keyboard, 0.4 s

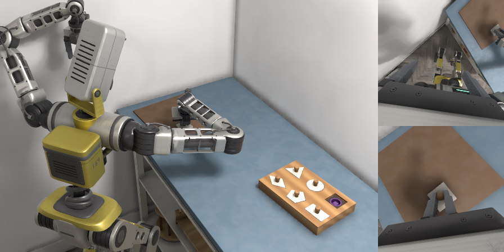R -37 1175 1687, -6 85 52, 99 0 13, 17. L -421 837 1648, 0 100 0, 92 0 -39, 110. Base. Camera 1214, -1 58 82, 100 1 0

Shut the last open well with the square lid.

R> d31 r57 s28 e1 x6
